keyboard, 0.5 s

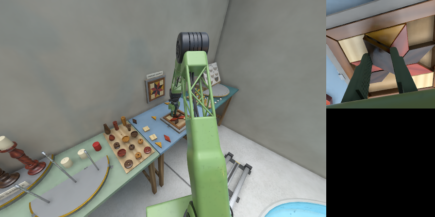R 103 676 833, 0 100 0, 74 0 67, 34. Base. Head -12 36. Camera 721, 0 58 81, 100 0 0

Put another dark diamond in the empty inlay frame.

> a1 f10 s1 x8
